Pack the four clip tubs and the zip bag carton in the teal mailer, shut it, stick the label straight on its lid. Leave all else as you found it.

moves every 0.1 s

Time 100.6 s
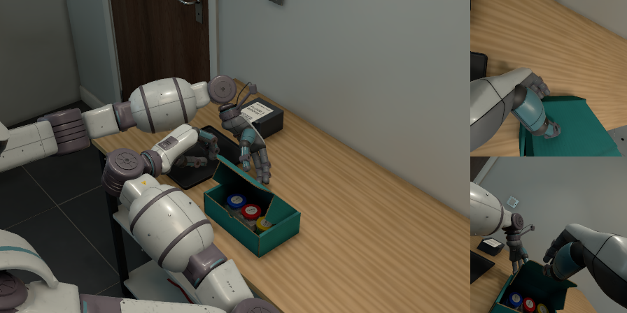C536 R480723557553572544555431547003t521545653i530568655m506567654e507740435 L515759584509541409450423461079t522492653i529392655m506392654e386727588

Rt500504500i500495500
Rt500504500m500498500
R502501502t500504500 Lt499500500
R506503505t500504500
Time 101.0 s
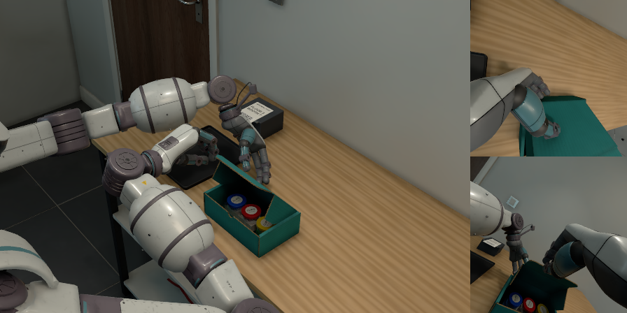C536 R481724557553572544555431547000t521548653i530565655m506564654e507740435 L515759584509541409450423461079t521492653i529392655m506392654e386728588

R510505508500499500500t500503499i500496499m500499500 Lt499500501
R513507509t501509497i500492497m500497499
R511508508t501510497
R506509505t500502499i500498499m500500499e501501495
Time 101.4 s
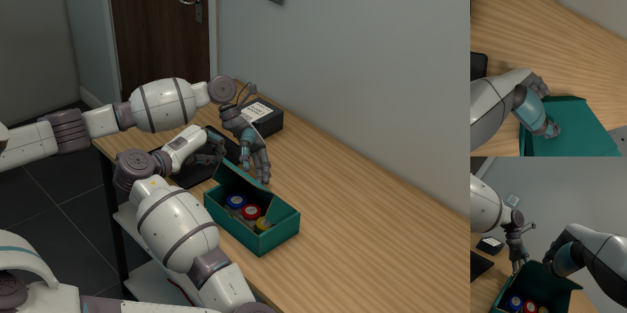C536 R485726560553572545555431547000t521550653i530564655m506562654e507741433 L515759584509541409450423461079t521492653i529392655m506392654e386727588

R500510501m500501500e501502495
R497512497e499505494
R495516495e498509493
R494519495e497510492 Lt499501500
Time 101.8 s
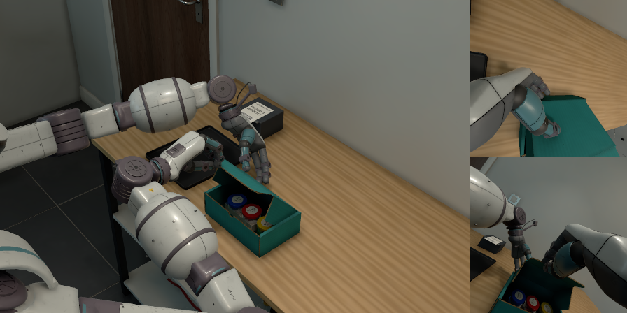C536 R484731559553572545554430547000t521550653i530565655m506562653e506743431 L515758584509541409450423461079t521492653i529392655m506391654e386727588

R494522496e497511492 L499501500501499499500t500501500
R495523497e496511492 L496500499501498498500
R497526498e496512491 L495501499501498499500t501500500m499502500
R500528500e496512490 L496502500501498499500
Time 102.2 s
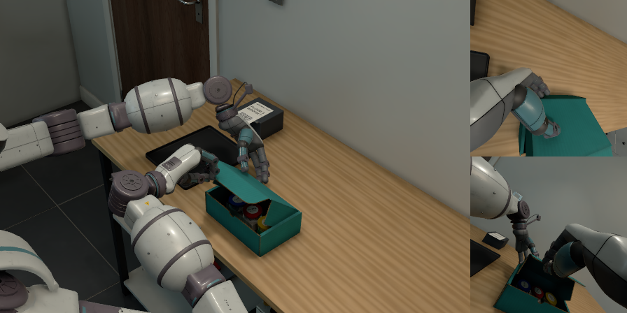C536 R481740557553572545554430547000t521549653i530564655m506560652e505747429 L514758583512542410449425458081t521492654i529392655m508388655e383729589

R505529504e496511491 L498503500m498505500
R509528507e497509492 L498503500500500500500m497506500
R511526509500500500500i499496499m500502502e498507493 L498502499501500499500i500501500m498502500
R513523510501500499500i499498499m500503502e498505494 L497502498502500498500t500495500i500504500
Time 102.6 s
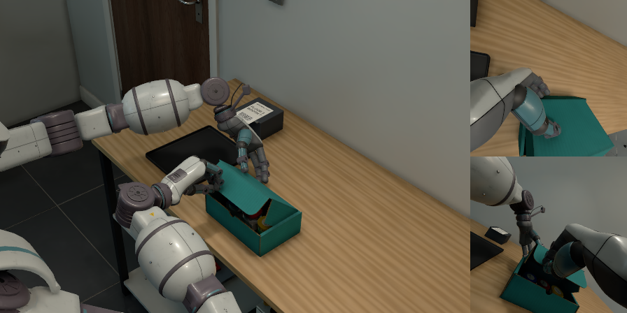C536 R484750560553572545554430547000t521549653i530562654m506562653e503751426 L513758583514544411447427456081t522492654i529393655m507389655e380730589

R513519510 L496502498503500497500
R513516510t501503499 L497503498504500496500t499495500
R512512509i501500500 L497504497504500496500
R509507508 L498504497504500497500t498494500i500502500m500504500
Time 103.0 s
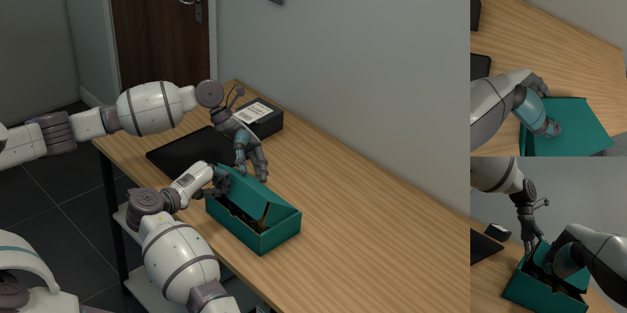C536 R489756563553571546554430547000t520548653i530562654m506563654e502752425 L512759583516547413443433453078t524491654i529396655m506388655e376731590

R506504505t501502499i501501500 L498503498503500498500t498495500
Rt501502499 Lt497497500i500501500
Li500499500
R502501502 Lt497499500m499503500
Lt497500500i500498500
R502502501 L500504499501500499500
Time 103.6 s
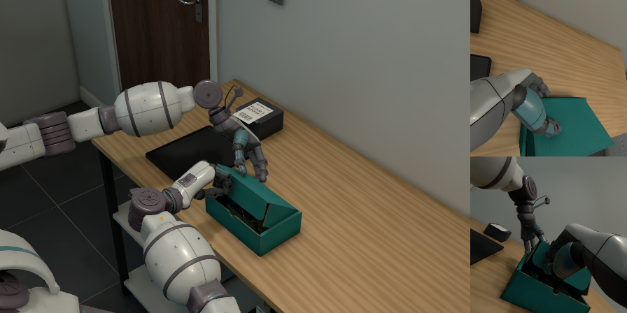C536 R489756564554571546554429546000t521548652i531563654m506561653e502752425 L512758583517548414442434452077t525490654i529397655m506388655e375732591

R501505501t501503500i499499500 L500504499502500498500
R501508501 L500504498504500496500t497500500
R500510501500500500500e500502499 L500504498507500493500
R498511499e500502498 L499505497509500491500
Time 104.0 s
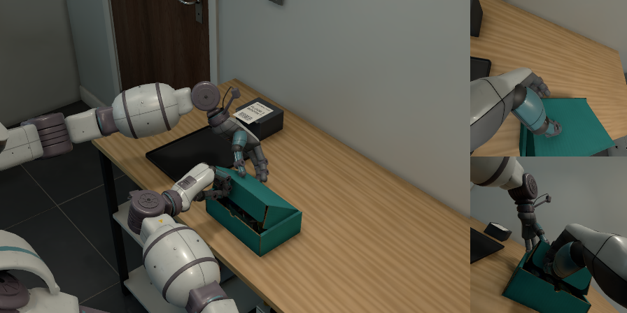C536 R489757564554571546554429546000t521549653i530564654m506560652e502753425 L512759583518550415439438450078t525491654i529396655m506390655e372733591

R497509498 L497506496510500489500
R495505496i500498499 L495507495510500488500t497500500i500497500
R494502495t501503499 L495508495509500489500t495501500i500496500m500501500
R494501495 L496507495507500492500t493501499
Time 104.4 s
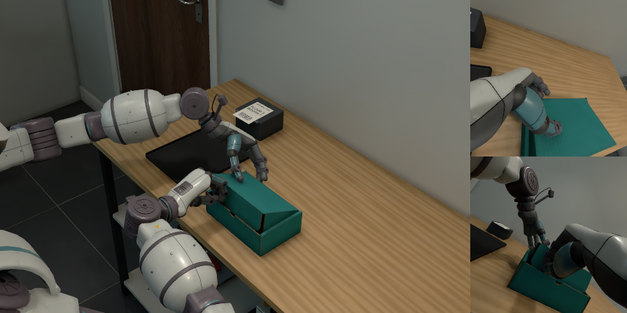C536 R486761562554571546554429546000t521549653i530563654m506560652e501755424 L511760582527558423430456443078t527491654i529393655m506391655e364738592

R495501496 L498506496505500494500t492502499
R497501497 L499505498504500496500t492502499
L499504499
Lt493501500
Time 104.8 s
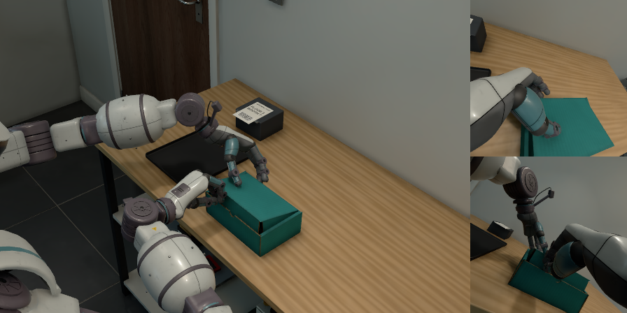C536 R485761560554571546554429546000t521549653i530564654m506563654e500756423 L511762581531560426428463441080t523492653i529392655m506392655e361739592

R499500500 L499502500
hold
Lt495501499
R500499500
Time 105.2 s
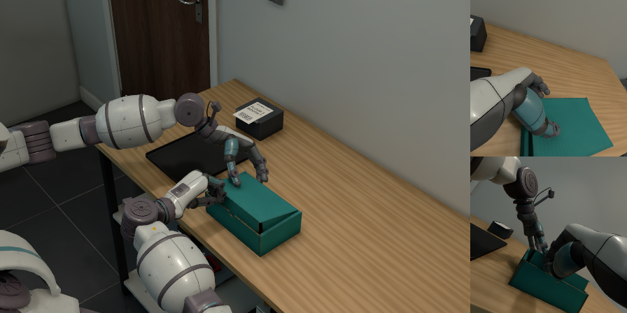C536 R485761560554571546554429546000t521549653i530564654m506563654e500756423 L511762581531560426428463441080t521493653i529392655m506392655e361740592

R498496497
R499490494499500502500e505493499
R508479492496500505500e511484497
R521469491493499507500e517475494
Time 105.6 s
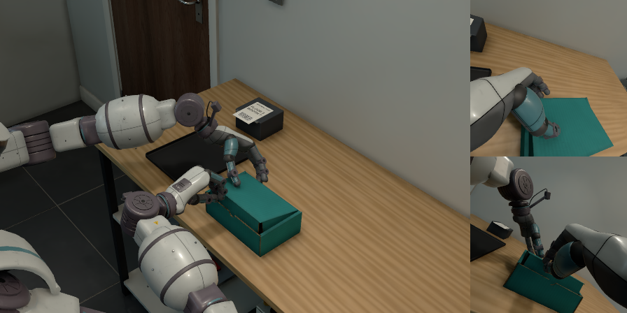C536 R487755558551575543557433549000t521549653i530564654m506563654e502753423 L511762581531560426428463441081t521493653i529392655m506392655e360740592

R534470493494499506500e518474488 Lt496500500
R541479497497500504500e515477485
R536498502
R525514505 Lt497499500
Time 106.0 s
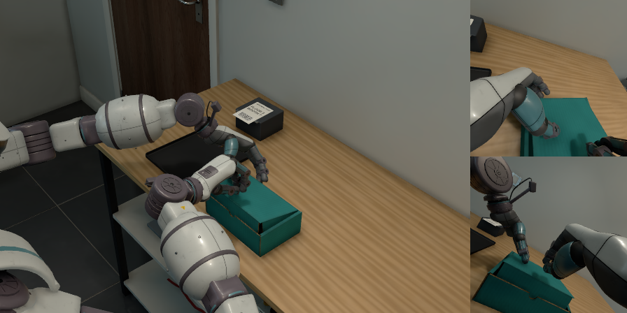C536 R501750557546579540560439552000t521549653i530564654m506563654e508744417 L511762581531560426428463441081t520493653i529392655m506392655e360739592

R512522504
R504519501 Lt497501500i500498500m500498500
R500515500 L500501501t497505500i500495500m500495500
R500511500e499502498 L499499503
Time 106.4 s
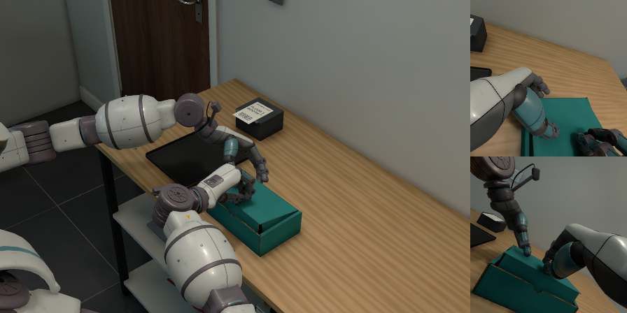C536 R503756558547579540560438551000t521550652i530565654m506563654e507747415 L511762581531560426428463441087t518496653i530389655m506388655e360740592

R500514500e499502498 L495491512t500504500
R500518500t501507498i500493498m500498499 L491483523502500500500t503499500i500502500m500502500
R500519500t502513495i499490496m500496498 L486478529507499500500t503494500i500506500m500506500e487482511
R500517501t502512496 L483476528512498499500t503491500i500509500m500510500e480480513
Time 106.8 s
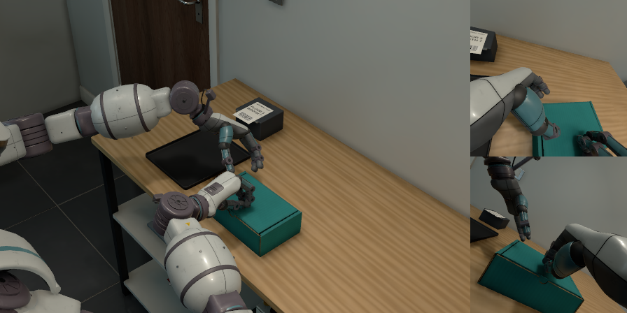C536 R503763558547579540560438551000t521552652i530564654m506562653e506749414 L506755591531564430429468438082t520494653i529391655m506391655e358735594

R500511500t501504499i500496499m500499500 L480474526516497497500t501489500i500510500m500511500e475482512
R500505500t501499500i501499500m500501501 L480475524518497497500t501489500i500510500m500511500e474483510
R503496497 L482479526519497497500t500489500i500511500m500511500e476484509
R506486494t501503498i500494497m500499499 L485483531519497497500t500490500i500511500m500511500e479487507
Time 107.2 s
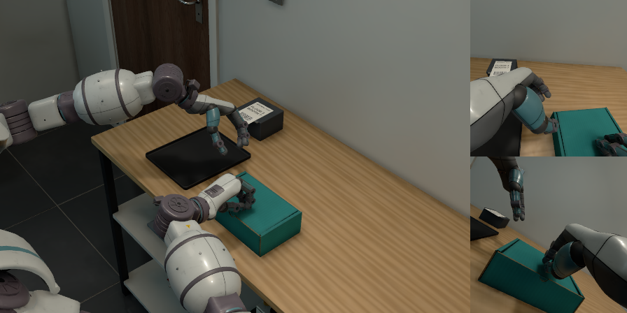C536 R504763557547579540560438551000t521550652i531565655m506563654e506749413 L499746602538578451431489429055t521481653i529405655m506405655e347728599

R512475490500499503500t501506498m500498499 L489490539518497497500t500491500i500511500m500511500e484490505
R516470488501497506500t500499500i499500500m500501500 L492494546518497497500t500491500i500511500m500511500e488492504
R520478488502496512500m500501500 L493499549519497497500t500491500i500511500m500506500e490495503
R522489490503494516500 L494500550519497497500t500490500i500506500m500506500e491497502
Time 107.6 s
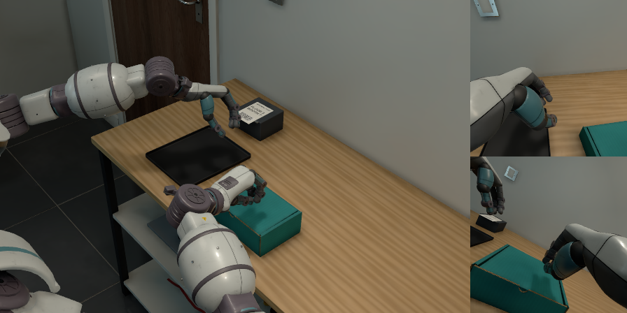C536 R510753552535583543564445553000t520549652i530565655m506563654e510743406 L495744622543587475434511426032t521470653i529418655m506417655e342725601

R523494491503494518500i500499500 L495500550519497497500t500500499i500502500m500502500e493498501
R523496490503493518500t501504499i500497499m500499500 L495500550519496497500t501495499i500505499m500506499e494500500
R522496490504493518500t502510497i500493497m500497499 L494501550519496497500t500499500i500501500m500502500e495500500
R523497490504494518500t502515495i500490496m500495498 L494501550519496497500t500497501
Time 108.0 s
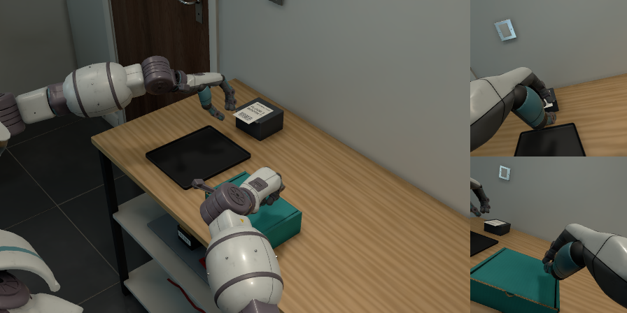C536 R517752549513586549571458557000t520550652i530564654m506562654e512736394 L494744642547588497438531428024t522466653i529422654m506421654e339724601

R523497490503494519500t501508498i500495498m500498499 L495501550520496497500t500500501i500499500
R524497491503493519500t501499500i499500500m500501501 L497503546520496497500t500494499i500504499m500502499
R524498491504493518500i499501500 L501508529519497497500t500498500i501500500m500500499
R523498491504493518500t501499500 L507513510519497497500i500499500
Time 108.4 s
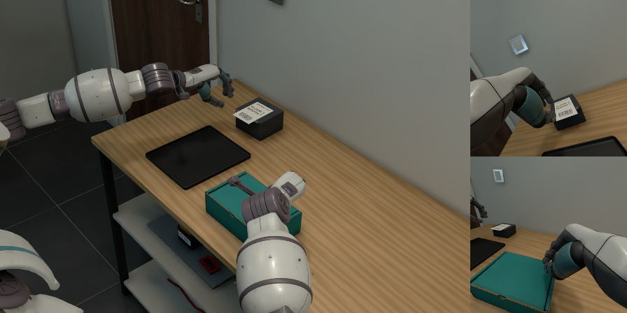C536 R526751546485584552574474562000t520550652i530564654m506563654e514729385 L492745661550584523442552437019t522462653i530423654m506422654e339727600

R523498490503494518500e504482487 L512517493520496496500m500499500
R523498491503494519500i500499500 L514518484519496496500i500499500
R523499491503494519500 L512516483514497497500
R522500492504493518500 L508510488509498498500
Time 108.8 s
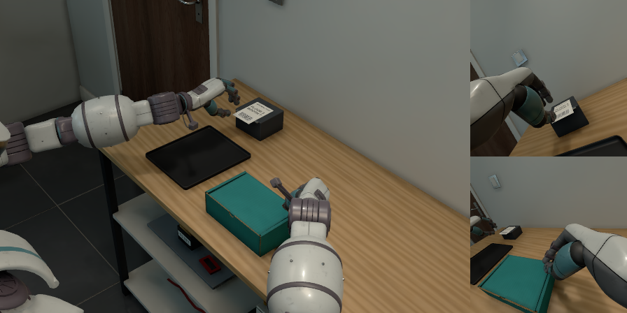C536 R535749542456572553572493569000t520549652i530565655m506563654e515723382 L498751657552572546448569450022t522464653i530421654m506421654e343742593

R518499493504495514500 L504505494505499499500
R512499495502496510500t501501500i500498499
R506498497501498506500
hold
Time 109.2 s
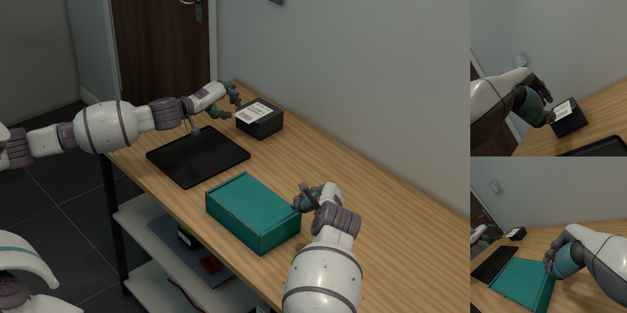C536 R539748540445564553570500572000t520549652i530564654m506563654e515725382 L498752656552571548449571452022t522464653i530421654m506421654e344745592

hold
hold
Rt501502500 L502505501
L504511503
L507519505
